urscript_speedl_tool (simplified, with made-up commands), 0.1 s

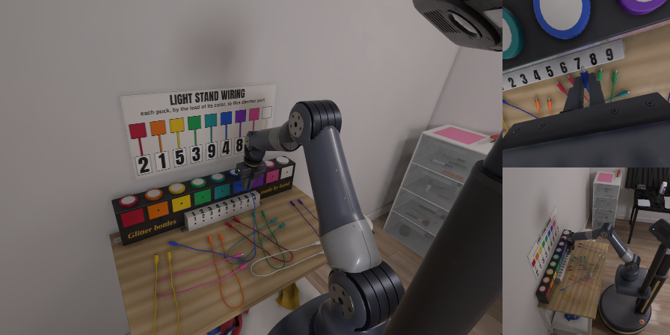R 13 573 868, -12 98 17, 84 1 55, 12. Base. Camera 712, 3 49 87, 100 -5 0

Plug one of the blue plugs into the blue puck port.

speedl(in_tool([0.014, -0.003, 0.041, 0.00, 0.00, 0.00]), a=5)
rq_move(254)
set_base([0.000, 0.000, 0.00])
